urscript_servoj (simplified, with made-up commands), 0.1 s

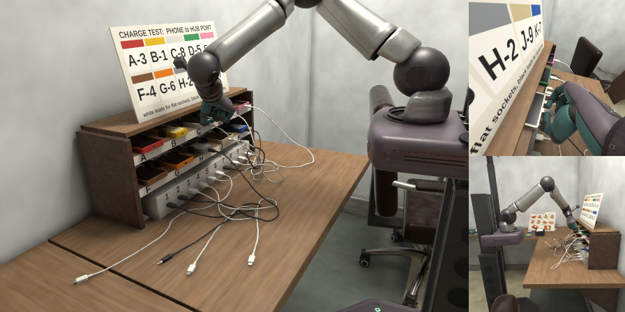R joints 10 55 52 88 100 -92 -5, 592 68 191, 42 -10 -90, -24 -97 0, 1, tips 16 35 106, 18 58 109, 6 45 63, -10 43 56, -22 42 51. Torso joints 744. Base. Camera 111 922 479, 40 -84 -37, -91 -41 -5
servoj([0.1663, 0.9531, 0.9037, 1.5383, 1.7470, -1.5986, -0.0838])
rq_move(252)
set_thumb([0.016, 0.035, 0.106])
set_index([0.018, 0.058, 0.109])
set_middle([0.006, 0.045, 0.063])
set_ring([-0.010, 0.043, 0.056])
set_little([-0.022, 0.042, 0.051])
set_torso([0.744])
set_base([0.000, 0.000, 0.0000])

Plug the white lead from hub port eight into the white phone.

servoj([0.1638, 0.9584, 0.9008, 1.5288, 1.7429, -1.5979, -0.0883])
rq_move(255)
set_thumb([0.022, 0.057, 0.092])
set_index([0.023, 0.036, 0.092])
set_middle([0.007, 0.045, 0.064])
set_ring([-0.011, 0.043, 0.056])
set_little([-0.021, 0.042, 0.051])
